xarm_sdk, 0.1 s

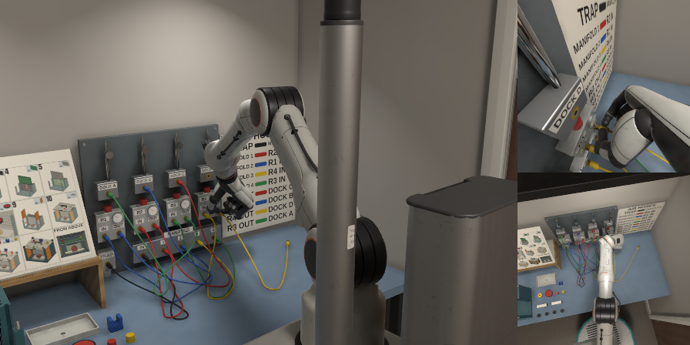R 839 -273 133, 52 19 -83, -5 -97 -26, 0, tips 25 53 155, 26 80 158, 9 64 89, -15 61 79, -31 60 72. Base. Camera -507 652 689, 75 -61 -25, -63 -77 -1
arm.set_servo_cartesian([838.7, -273.4, 133.1, -162.9, -29.6, -11.7])
arm.set_gripper_position(0)
arm.move_thumb(25.0, 53.2, 154.9)
arm.move_index(25.7, 79.6, 157.6)
arm.move_middle(9.3, 63.8, 89.2)
arm.move_ring(-14.7, 60.7, 79.4)
arm.move_little(-31.3, 59.5, 72.2)
base.move(0.0, 0.0, 0.0)

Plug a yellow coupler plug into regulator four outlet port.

arm.set_servo_cartesian([843.1, -272.3, 135.4, -162.9, -29.8, -11.6])
arm.move_thumb(28.9, 72.0, 144.4)
arm.move_index(29.8, 61.2, 146.5)
arm.move_middle(9.3, 63.8, 88.6)
arm.move_ring(-14.3, 60.6, 78.9)
arm.move_little(-30.6, 59.5, 72.3)
base.move(0.1, 0.0, 0.0)
